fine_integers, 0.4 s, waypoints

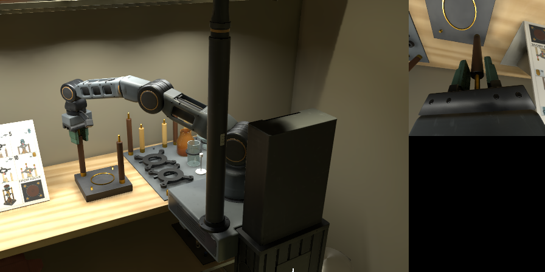R 579 360 192, 0 0 -100, -32 95 0, 30. Base. Camera -929 735 880, 78 -47 -41, -51 -86 2
57941,36026,19169,5071,-30959,-27,3024,0,0,0

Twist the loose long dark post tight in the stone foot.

57937,36001,19158,5237,-30932,-15,1424,-1,0,3
